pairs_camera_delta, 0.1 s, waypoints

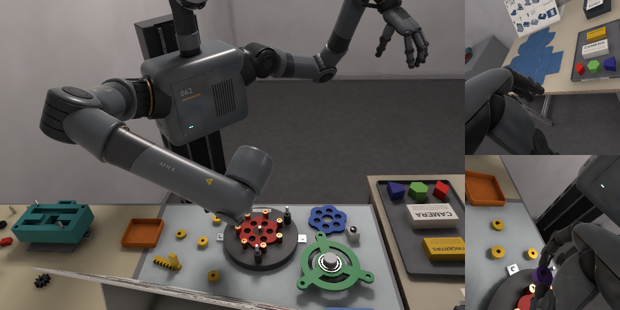R -6 142 754, 15 81 57, -48 -45 75, 11, tips 17 27 107, 26 64 109, 6 45 63, -14 42 56. L 479 -285 948, 12 80 58, -52 -45 73, 96, tips 17 13 122, 29 -106 123, 6 -107 125, -18 -107 121. Base. Camera 663, -12 -80 -58

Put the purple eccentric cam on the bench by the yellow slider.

R: position x=-74 y=+21 z=-3 rotation rx=-1.4 ry=-9.3 rz=-6.2 grip=-11 thumb thumb_x=+1 thumb_y=+5 thumb_z=-1 index index_x=-1 index_y=-8 index_z=-4 middle middle_x=+0 middle_y=+0 middle_z=+1 ring ring_x=+0 ring_y=-1 ring_z=+0 | L: position x=+0 y=+0 z=+0 rotation rx=+0.0 ry=+0.0 rz=-0.1 | base forward=+0 left=+0 turn_left=+0.0
